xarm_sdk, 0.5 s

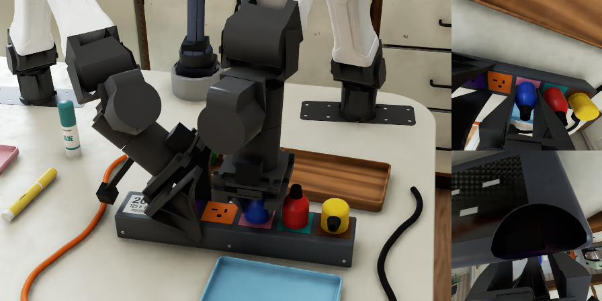R 424 87 27, 6 75 -66, -100 8 0, 60. L 422 166 55, 10 -4 -99, 7 100 -4, 33. Camera 1127 253 601, -83 -15 -54, -16 99 -3
right.set_servo_cartesian([423.6, 87.4, 26.9, 179.9, 49.0, -94.7])
right.set_gripper_position(680)
left.set_servo_cartesian([422.5, 166.2, 55.3, -177.9, 6.1, 176.2])
left.set_gripper_position(379)

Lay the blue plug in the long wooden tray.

right.set_servo_cartesian([424.1, 87.5, 26.7, 179.9, 49.1, -94.9])
right.set_gripper_position(565)
left.set_servo_cartesian([423.3, 165.8, 57.4, -178.9, 5.6, 175.9])
left.set_gripper_position(324)
